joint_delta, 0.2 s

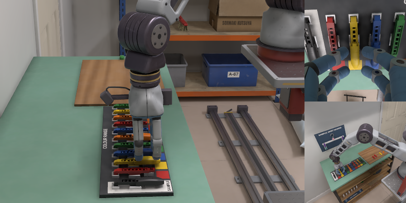R joints -45 54 80 2 48 134, 728 472 47, -4 0 -100, -1 -100 0, 20, tips 19 -18 147, 18 19 147, -18 18 146, -18 -18 146. Torso joints 434. Base. Camera 798 1325 511, -8 -92 -38, -100 8 2

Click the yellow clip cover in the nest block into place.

R500500500500500500491t500505500i500495500m500496500r500505500 B500500500
